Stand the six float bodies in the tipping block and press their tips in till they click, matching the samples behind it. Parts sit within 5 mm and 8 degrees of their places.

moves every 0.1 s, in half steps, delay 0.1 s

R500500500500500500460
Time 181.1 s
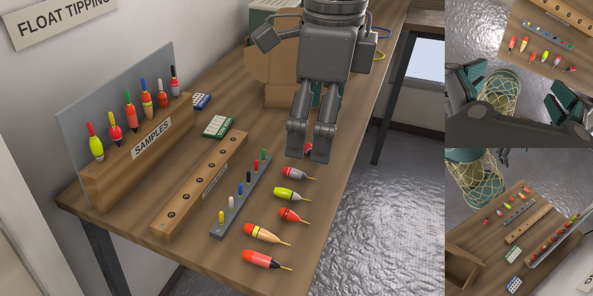C539 R532576343501600500535500594112e633479397

R500506504499500497460
R501516513499500493460
R499534530495500485470
R499554547492500477500
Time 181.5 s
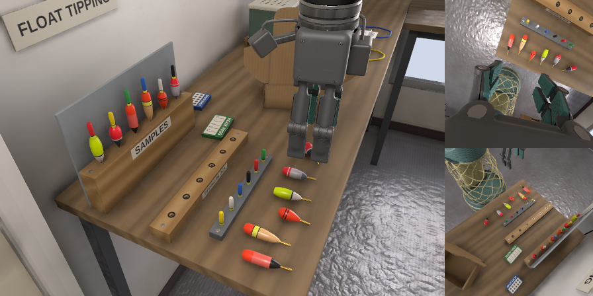C539 R533578345504600499535500594067e632480397

R500568560490500472500e454558544
R502574565488502470500e451566547
R502574565487502467500e449566542
R500574565487500467500e445568534
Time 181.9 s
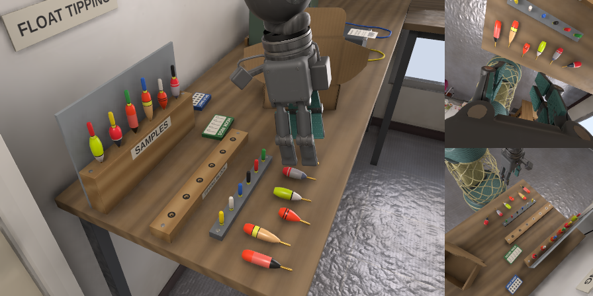C539 R533591357523597491536500593060e623491406

R499576562489500468500e446570528
R501576563489500468500e447570524
R502568550490500472500e450564519
R501560535492500477500e457554511
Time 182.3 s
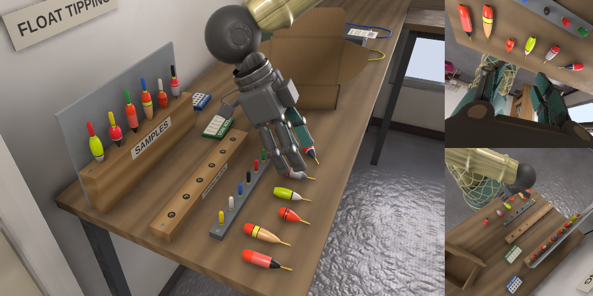C539 R533607371546587482536500593060e611507413

R502544518496500483500e466540504
R501528507498500488500
R502516501
R501508498
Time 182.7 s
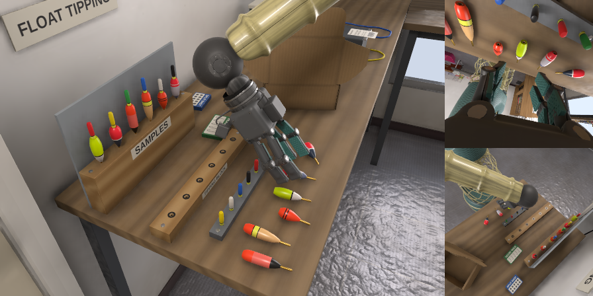C539 R533618376558578478536500593060e604516415

R501504498
R500504500
R500504500
hold
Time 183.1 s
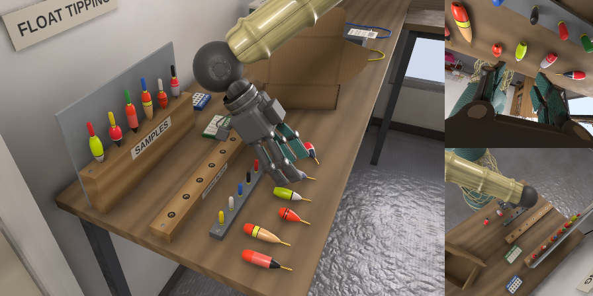C539 R533619376558579478536500593060e603517415

hold
R499502497500500500474
R500512494
R501524492
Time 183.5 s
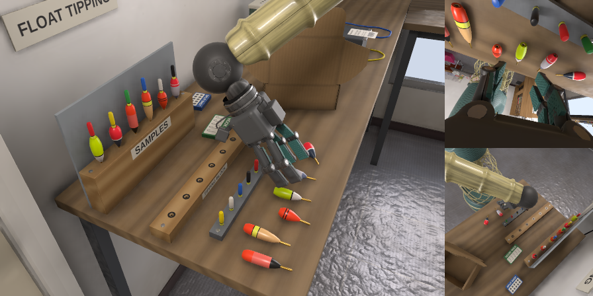C539 R533620376558579478536500593055e603517415

R502534490500498500500
R501540487
R499538491
R499530497e490520504
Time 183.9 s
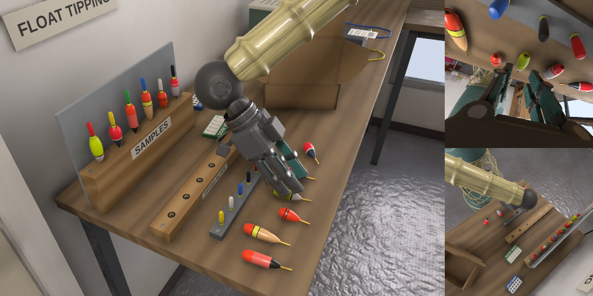C539 R533628373558578478535500594034e600519414

R500520500
R500512500
R501506498
hold
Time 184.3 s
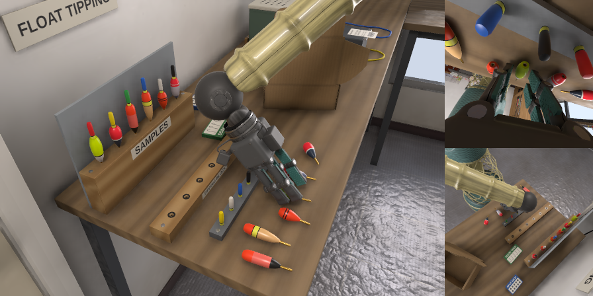C539 R533632373558579478535500594034e598522415

hold
R500500500498500499482
hold
hold
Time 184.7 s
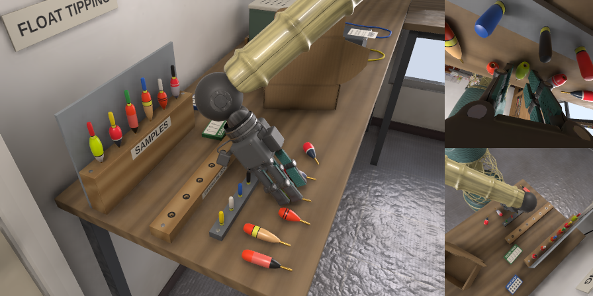C539 R533632373558578478535500594026e598523415

hold
hold
R500498500502500501494
hold
R501500498500500500500
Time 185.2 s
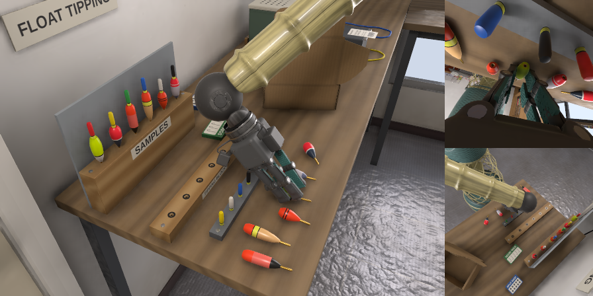C539 R533632374558578478535500594019e598523415

hold
hold
hold
R500490500502500505500
